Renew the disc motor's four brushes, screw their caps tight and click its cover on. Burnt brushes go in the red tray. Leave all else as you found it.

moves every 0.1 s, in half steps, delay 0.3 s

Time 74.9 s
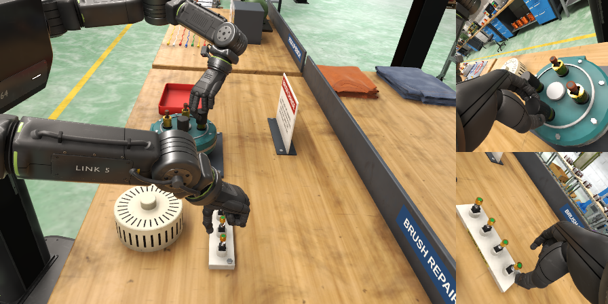C534 R505620360500600500591500542030t513510605i512569605m505537562r491533556l482533550e413562337 L488611450500600500556500583022t512479604i520445605m505443605r492466553l483467548e449558517

L498498499498398499500t509465483r500500498l500500498e468458556
L501498498498382499500
L501498498498376499500t514465483m498520491r500499498l500499498e465408522
L502496496498378499500
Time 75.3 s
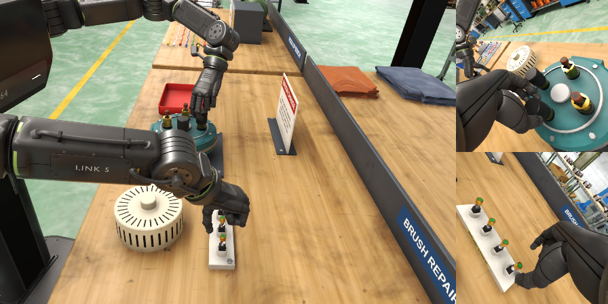C534 R505620360500600500591500542030t513510605i512569605m505537562r491533556l482533550e413562337 L488611450500600501529499596021t508478604i522447605m505443605r492466550l482467546e446556523

L501496498498386499500t517465483i494517493
L498496499498396499500m502517492r500499499l500499499e476384434
L496498500498402499500e489436450
L494498498501394498500t504464483i497521491m503514493e509496473
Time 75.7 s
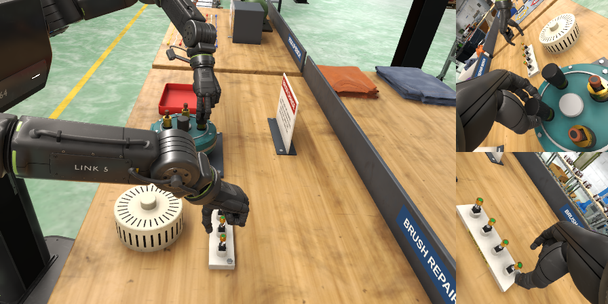C534 R505620360500600500591500542030t513510605i512569605m505537562r491533556l482533550e413562337 L488611449500600501463499593021t509479604i523447605m502444605r492466548l482466544e441543529

L495498496501380498500e532544481
L497496497500364496500t502465483r499499499e546560463
L497496497500356496500e542534425
L497498497501354498500e529490380
